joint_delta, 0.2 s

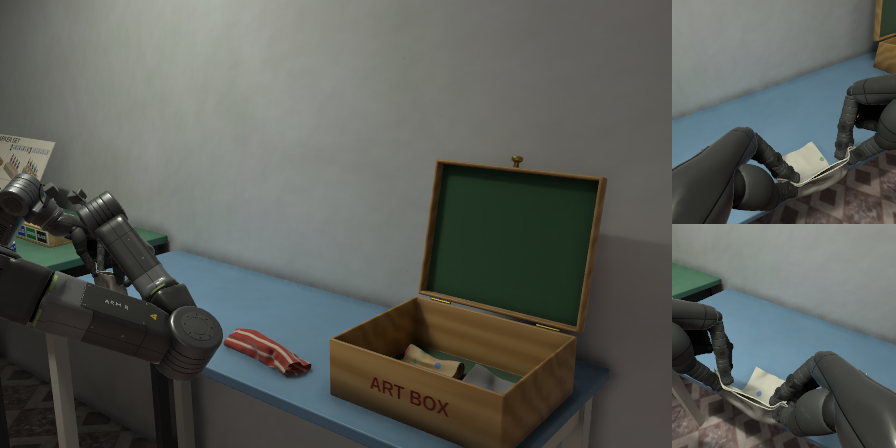R joints 66 33 -45 137 50 -97 82, 418 -39 148, -3 44 -90, 100 7 0, 0, tips 14 40 125, 24 50 126, 2 50 126, -10 43 56, -22 42 51. L joints 60 31 -37 137 49 -101 76, 418 55 147, -3 -43 -90, -100 7 0, 0, tips 15 -39 126, 26 -48 125, 9 -51 127, -10 -43 56, -22 -42 51. Torso joints 175. Base. Camera -374 -1277 615, 74 62 -25, 64 -77 -1

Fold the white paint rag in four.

R499500500503500498502500t504525489i496487495m503488493r500500500l500500500 L507510489503506509511500t502473489i495511496m496513493r500500500l500500500
